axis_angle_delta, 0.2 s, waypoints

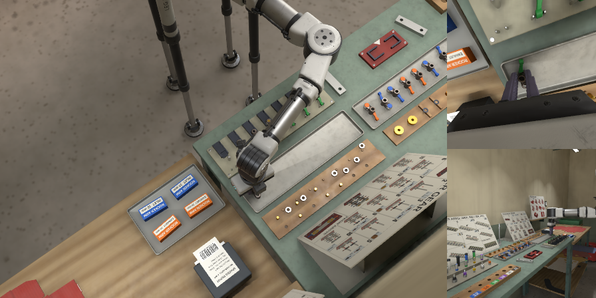R 776 -148 879, -1 0 -100, -13 99 0, 16. Base. Camera 1161 -326 2236, -36 10 -93, 40 92 -5

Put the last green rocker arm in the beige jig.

position: -0.2 0.0 2.0; rotation: -0.03 0.04 1.00 0.2; gripper: 0.9
base: 0.0 0.0 0.0
